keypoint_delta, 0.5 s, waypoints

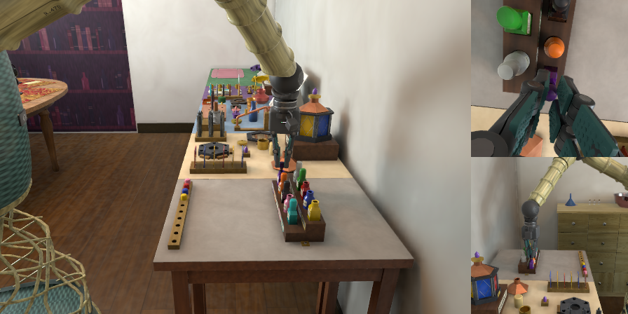R 133 388 898, 1 100 0, -99 1 15, 12. Camera 494, 0 39 92, 100 0 0

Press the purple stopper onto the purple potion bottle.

R499526500489499503512499499
